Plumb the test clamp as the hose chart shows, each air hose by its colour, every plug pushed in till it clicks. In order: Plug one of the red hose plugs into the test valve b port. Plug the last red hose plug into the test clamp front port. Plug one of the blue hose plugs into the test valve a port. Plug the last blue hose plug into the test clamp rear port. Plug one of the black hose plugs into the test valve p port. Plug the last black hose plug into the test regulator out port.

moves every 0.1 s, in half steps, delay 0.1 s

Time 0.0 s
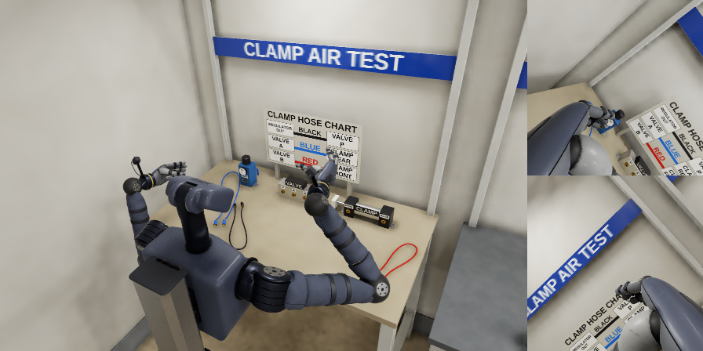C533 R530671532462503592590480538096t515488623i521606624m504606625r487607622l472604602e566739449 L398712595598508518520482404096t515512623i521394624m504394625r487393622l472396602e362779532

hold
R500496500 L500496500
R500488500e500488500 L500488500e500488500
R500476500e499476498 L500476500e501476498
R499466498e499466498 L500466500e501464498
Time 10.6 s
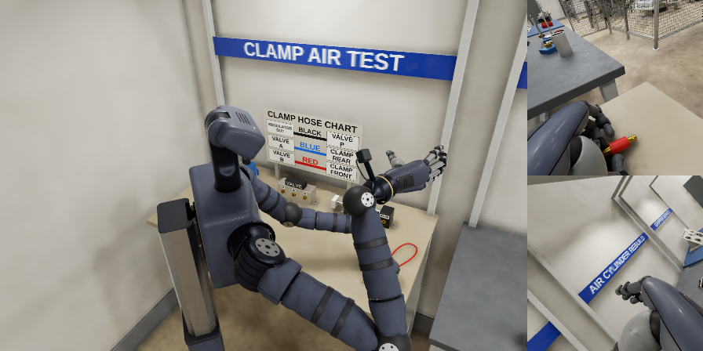C533 R584626457536503593591480465096t515488623i521606624m504606625r487607622l472604602e552693371 L587789491475591468427503568014t517474606i517432608m506457575r490460566l479461559e507733535

hold
L498514499
Lt498500502
hold
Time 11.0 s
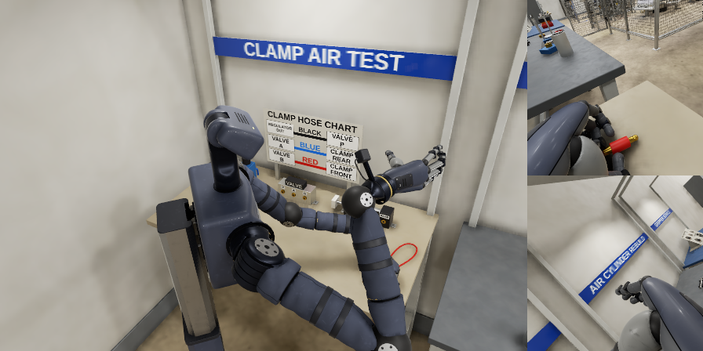C533 R583626457536503593591480465096t515488623i521606624m504606625r487607622l472604602e552693371 L587789491475591468427504568014t519473605i517433607m506457575r490460566l479461559e507732535

L498512499t498497502i500504501
L498510499t498496501
L498508499t499496501i501505500
L498506499t499499501i501505500
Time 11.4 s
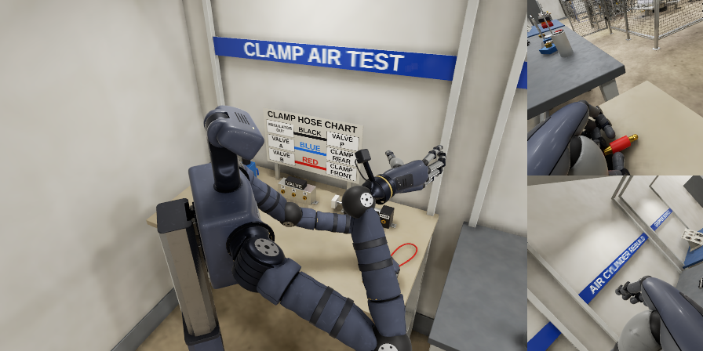C533 R583626457536503593591480465096t515488623i521606624m504606625r487607622l472604602e552693371 L587789491475591468427503568011t519472606i518436608m506457575r490460566l479461559e507733535

Lt499502501i501505500
L498504499i500505500
Li500505500
L498502499i500505500
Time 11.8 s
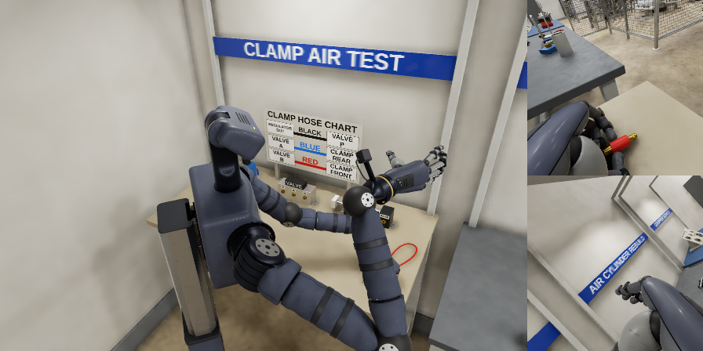C533 R584626456536503593591480465096t515488623i521606624m504606625r487607622l472604602e552693371 L587789491475591468427503568008t518472606i518441608m506457575r490460566l479461559e507733535

Li501505500
Li501506499
Lt500497500i501503498m500500499
Lt500490497i501508494m500500497r500499498l500499498
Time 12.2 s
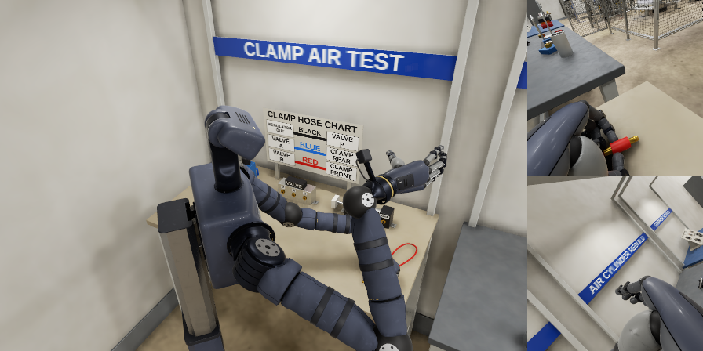C533 R584626456536503593591480465096t515488623i521606624m504606625r487607622l472604602e552693371 L587789490475591468427503568006t518473606i519446609m506457575r490460566l479461559e507733535

L498502501t501484494i503512491r500500497l501500497
L500490500500498500500t500485493i503514490m500500497r500500497l501499497
L500478500t500487493m500500497r500500497l501499498
L500470500t499492495i502511493m500500497r500500497l500500498
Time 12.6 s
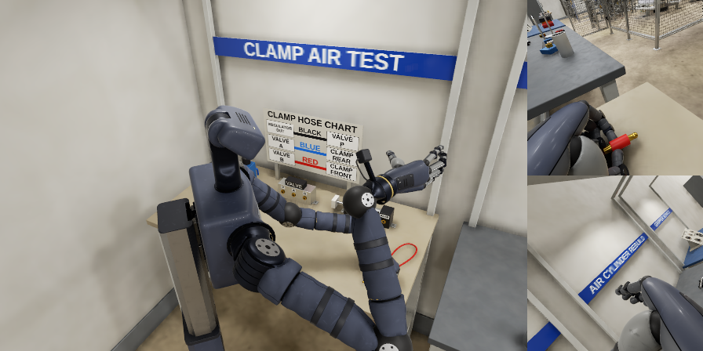C533 R584626457536503593591480465096t515488623i521606624m504606625r487607622l472604602e552693371 L587788490475591468426503567002t519468606i519445608m506456571r490460563l479460556e506733535

L498470501t500494496i502511493m500500497r500500497l500500498
L498470501m500500497r500500497l500500498
L498474501t500499498i499509495m500500497l500499498
L500484500m500500497r500499497l500499498
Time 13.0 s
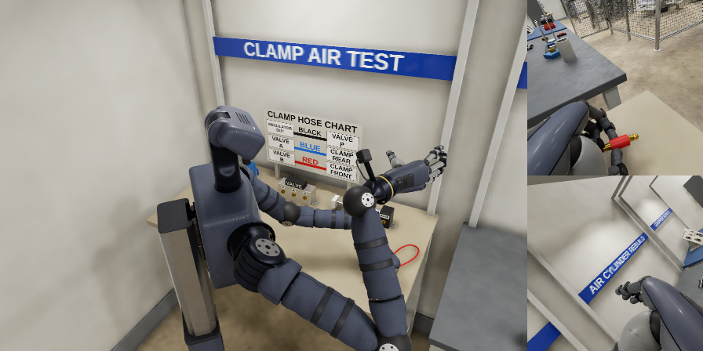C533 R584626457536503593591480465096t515488623i521606624m504606625r487607622l472604602e552693371 L587781491475591468426503567002t518467606i519444609m506456567r490460559l479460554e505733537

Lm500500497l500499498
Li502508495
Lm500499498r499499499l500499499
L499498502500498500500
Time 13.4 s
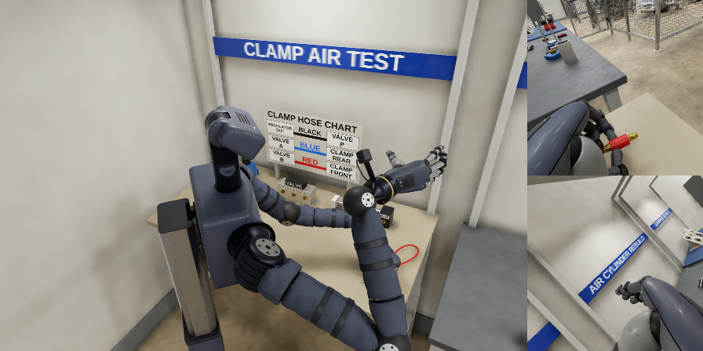C533 R584626457536503593591480465096t515488623i521606624m504606625r487607622l472604602e552693371 L587780491475591468426503567003t518468606i519444608m506456564r490459557l478459551e505733537

L491496513501484502500
L483496528503468503500r500498499
L475494541504454505500e438528550
L468490547502444508500t500496498i501510495e428526553
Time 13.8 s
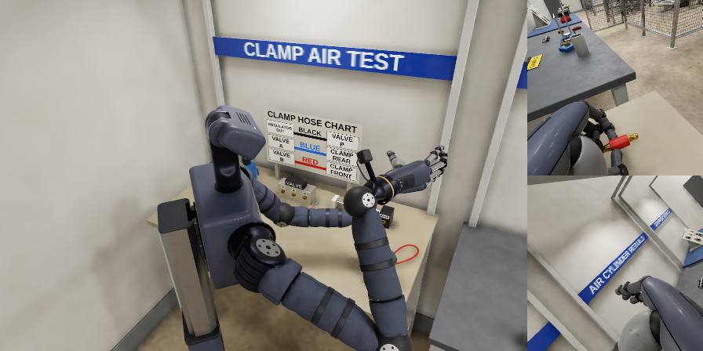C533 R584626456536503593592480465096t515488623i521606624m504606625r487607622l472604602e552693371 L585779494479591465416501554003t518468605i519444608m506455563r490457556l478458551e500736540

L465490550501440510500t500495497i501511493
L466492552501438510500t501493496i502513492
L466492552499438511500t501492495i503514490
L466492552499438511500t501491495i501516489
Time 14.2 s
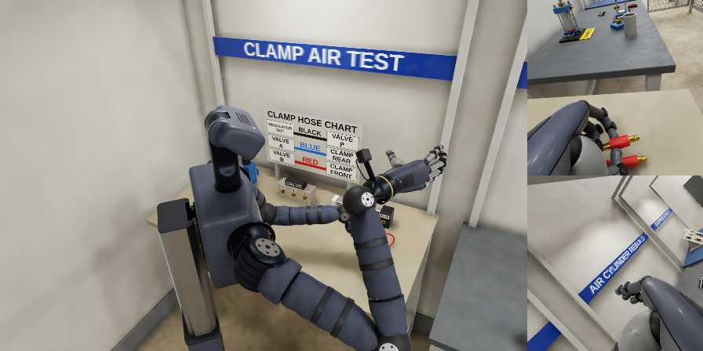C533 R584626457536503593592480465096t515488623i521606624m504606625r487607622l472604602e552693371 L578777506490591459401494512002t518466605i520444609m506455563r490457556l478458551e484742548

L464492555497438511500
L465492557497438511500
L463494557495438512500
L461496558495438510500
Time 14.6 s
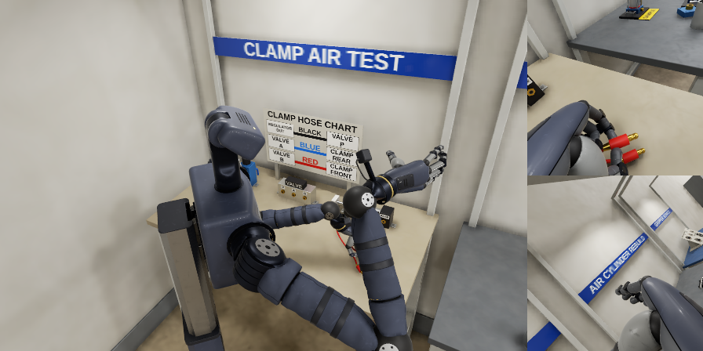C533 R584626457536503593592480465096t515488623i521606624m504606625r487607622l472604602e552693371 L571775518503589455407486466002t518466605i519444608m506455563r490457556l478458551e470747547

L460496560493438511500
L460496560491438511500
L458496563490438509500e466508479
L457498565490438507500e467502495
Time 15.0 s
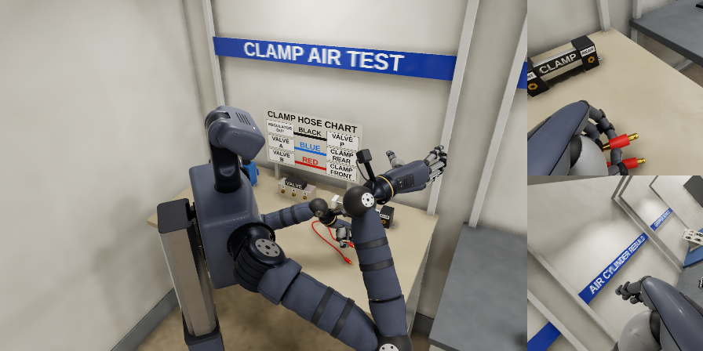C533 R584626457536503593592480465096t515488623i521606624m504606625r487607622l472604602e552693371 L562774531519587455434477429001t518466605i519444608m506455563r490457556l478458551e460750540

L456500568488440508500e469502488
L453500571487440506500e474502489
L451500573485438505500e471498502
L450502578484440503500e473498500
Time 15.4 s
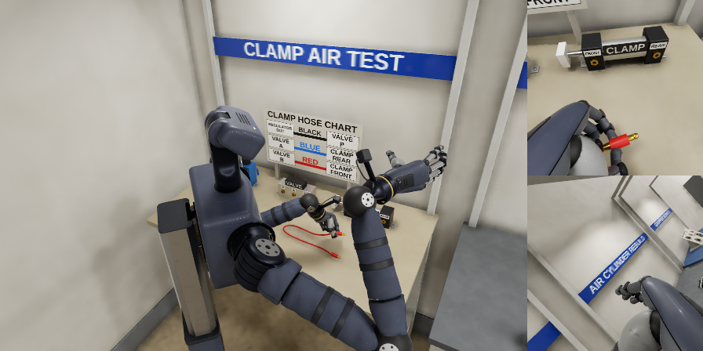C533 R584626457536503593591480465096t515488623i521606624m504606625r487607622l472604602e552693371 L553773546536584459473468409001t518466605i519444608m506455563r490457556l478458551e452750538

L450504582484444501500e476500489
L448506583485446500500e476500489
L447506581485452498500t501493496i503515490e473496502
L447508581484458496500t501495497i503514491e474496504
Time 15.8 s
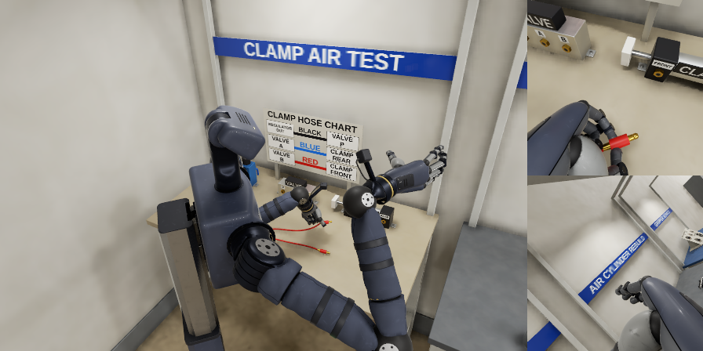C533 R584626457536503593592480465096t515488623i521606624m504606625r487607622l472604602e552693371 L542774564552579468511456411001t518466605i519444608m506455563r490457556l478458551e446750537

L448510583486462496500t500500499i502510494m500500499e478498503
L450512582486468494500i502509495e480496502
L452514582488472493500e478494511
L454516581488474493500e477490520
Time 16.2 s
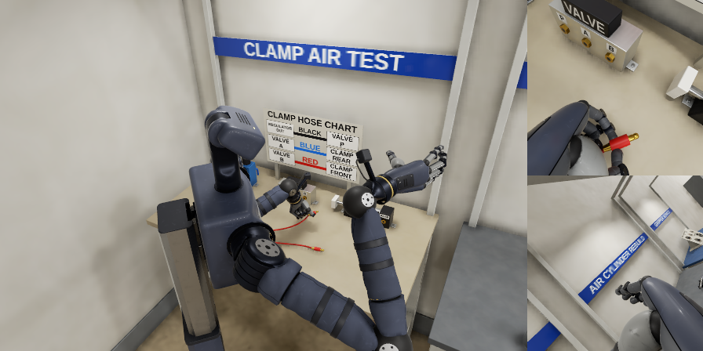C533 R584626457536503593591480465096t515488623i521606624m504606625r487607622l472604602e552693371 L532776583563573474532446422003t519468606i519444608m506455562r490457556l478458551e441749538

L459516577487470491500e486494515
L466516573486464490500
L481516562488454489500
L496514549488450489500t500497498m500500501
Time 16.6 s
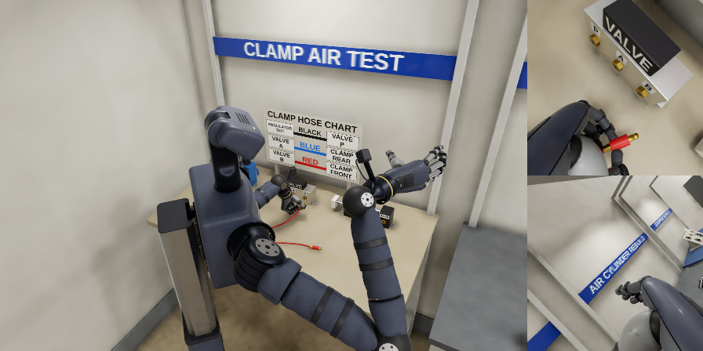C533 R584626457536503593591480465096t515488623i521606624m504606625r487607622l472604602e552693371 L523779600573566484545436438003t519468606i519444608m506455562r490457556l478458551e439748541

L508512533491454492500t500496498i501510494e529506493
L512508519496464493500t500498499i501508495e512500505
L507504510499480496500e504500505
hold
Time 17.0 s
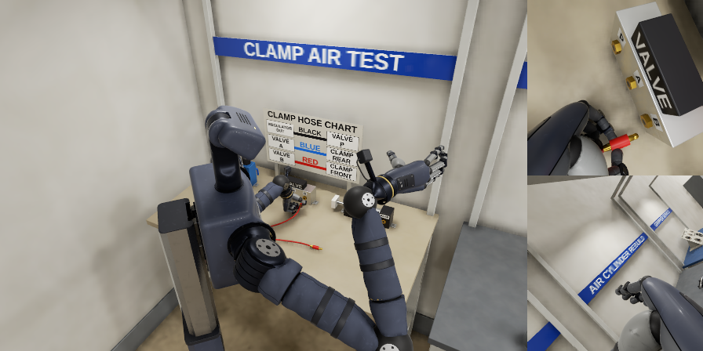C533 R584626457536503593592480465096t515488623i521606624m504606625r487607622l472604602e552693371 L525781607579561504557429457003t519467606i519444608m506455563r490457556l478458551e444749539

hold
hold
hold
L495498512497496503500
